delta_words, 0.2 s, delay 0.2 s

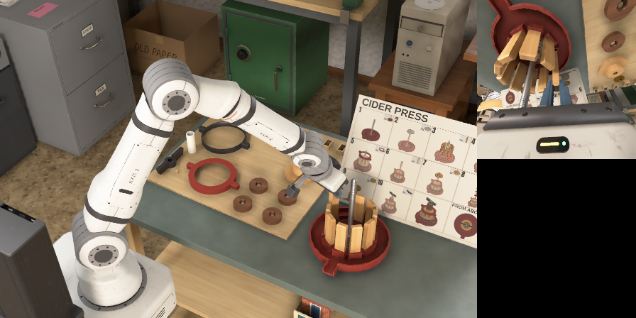R 186 1154 1207, 35 89 30, -66 0 75, 11. Base. Camera 1303, -3 65 76, 100 5 0

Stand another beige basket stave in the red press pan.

R down 21 near 1 tipaway 0 close 11 B500500500
